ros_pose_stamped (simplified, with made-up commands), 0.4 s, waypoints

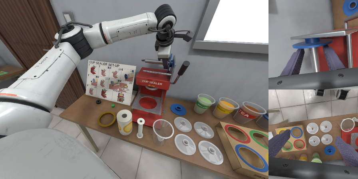R 405 -174 436, 0 0 -100, 0 100 0, 128. L 674 181 330, 66 1 -76, -74 -21 -64, 52. Base. Head 34 37. Camera 142 49 520, 66 45 -60, 56 -83 0
right_pose: {position: {x: 0.4046, y: -0.1740, z: 0.4361}, orientation: {x: 0.000, y: 1.000, z: 0.000, w: 0.000}}
right_gripper: {position: 0.1280}
left_pose: {position: {x: 0.6744, y: 0.1815, z: 0.3304}, orientation: {x: -0.730, y: 0.587, z: -0.269, w: 0.224}}
left_gripper: {position: 0.0525}
base: {forward: 0.0000, left: 0.0000, turn_left: 0.000}
head: {pan: 0.599, tilt: 0.648}

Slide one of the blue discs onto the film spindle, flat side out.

right_pose: {position: {x: 0.4047, y: -0.1744, z: 0.4360}, orientation: {x: 0.000, y: 1.000, z: 0.000, w: 0.000}}
left_pose: {position: {x: 0.6550, y: 0.1880, z: 0.3465}, orientation: {x: -0.731, y: 0.587, z: -0.271, w: 0.219}}
